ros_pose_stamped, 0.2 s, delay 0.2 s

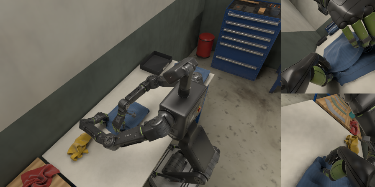R 374 216 71, 0 -16 -99, 5 99 -16, 19, tips 14 30 124, 22 64 125, 4 63 125, -13 64 122, -28 65 110. L 539 221 46, 0 -35 -94, 0 94 -35, 13, tips 15 -33 124, 21 -61 125, 4 -62 125, -12 -61 121, -28 -62 109. Base. Camera -266 731 1294, 44 -53 -73, -80 -59 -6
right_pose: {position: {x: 0.3741, y: 0.2156, z: 0.0713}, orientation: {x: 0.023, y: 0.997, z: -0.078, w: 0.003}}
right_gripper: {position: 0.0191}
right_thumb: {thumb_x: 0.0141, thumb_y: 0.0298, thumb_z: 0.1241}
right_index: {index_x: 0.0218, index_y: 0.0643, index_z: 0.1254}
right_middle: {middle_x: 0.0037, middle_y: 0.0635, middle_z: 0.1250}
right_ring: {ring_x: -0.0125, ring_y: 0.0641, ring_z: 0.1217}
right_little: {little_x: -0.0279, little_y: 0.0648, little_z: 0.1097}
left_pose: {position: {x: 0.5392, y: 0.2210, z: 0.0461}, orientation: {x: -0.001, y: -0.984, z: 0.178, w: 0.001}}
left_gripper: {position: 0.0131}
left_thumb: {thumb_x: 0.0150, thumb_y: -0.0333, thumb_z: 0.1239}
left_index: {index_x: 0.0212, index_y: -0.0610, index_z: 0.1250}
left_middle: {middle_x: 0.0044, middle_y: -0.0619, middle_z: 0.1252}
left_ring: {ring_x: -0.0124, ring_y: -0.0615, ring_z: 0.1213}
left_little: {little_x: -0.0283, little_y: -0.0619, little_z: 0.1092}
base: {forward: 0.0000, left: 0.0000, turn_left: 0.000}

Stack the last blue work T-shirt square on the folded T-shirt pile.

right_pose: {position: {x: 0.3679, y: 0.1962, z: 0.1004}, orientation: {x: 0.134, y: 0.991, z: -0.006, w: 0.002}}
right_gripper: {position: 0.0319}
right_thumb: {thumb_x: 0.0153, thumb_y: 0.0236, thumb_z: 0.1241}
right_index: {index_x: 0.0211, index_y: 0.0706, index_z: 0.1253}
right_middle: {middle_x: 0.0037, middle_y: 0.0699, middle_z: 0.1250}
right_ring: {ring_x: -0.0125, ring_y: 0.0707, ring_z: 0.1217}
right_little: {little_x: -0.0279, little_y: 0.0729, little_z: 0.1097}
left_pose: {position: {x: 0.5397, y: 0.2451, z: 0.0537}, orientation: {x: -0.001, y: -0.992, z: 0.124, w: 0.002}}
left_gripper: {position: 0.0266}
left_thumb: {thumb_x: 0.0150, thumb_y: -0.0253, thumb_z: 0.1241}
left_index: {index_x: 0.0210, index_y: -0.0679, index_z: 0.1250}
left_middle: {middle_x: 0.0044, middle_y: -0.0682, middle_z: 0.1248}
left_ring: {ring_x: -0.0124, ring_y: -0.0684, ring_z: 0.1213}
left_little: {little_x: -0.0272, little_y: -0.0702, little_z: 0.1092}
base: {forward: 0.0000, left: -0.0001, turn_left: 0.000}
